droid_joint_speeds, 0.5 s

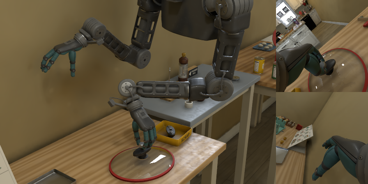R joints 3 12 -17 128 -7 -74 21, 522 -172 1144, 34 -1 -94, 94 0 34, 96, tips 15 -12 123, 21 106 124, 4 106 125, -13 107 122. L joints -9 -8 -34 94 -40 -115 127, 307 95 887, 1 0 -100, 18 -98 1, 21, tips 15 -28 125, 21 -65 126, 4 -63 126, -13 -59 122. Torso joints 630. Base. Camera 995 1214 1622, -48 -80 -37, -86 52 0

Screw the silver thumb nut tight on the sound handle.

[0.00, 0.00, 0.00, 0.00, 0.00, 0.00, 0.00, 0.00, 0.000, 0.000, 0.000, 0.000, 0.000, 0.000, 0.000, 0.000, 0.000, 0.000, 0.000, 0.000, 0.02, 0.16, -0.17, 0.07, 0.08, 0.05, -0.13, 0.97, 0.003, -0.018, -0.006, 0.001, 0.012, -0.003, 0.000, 0.007, -0.001, 0.000, 0.002, 0.000, 0.001, 0.000, 0.000, 0.000]
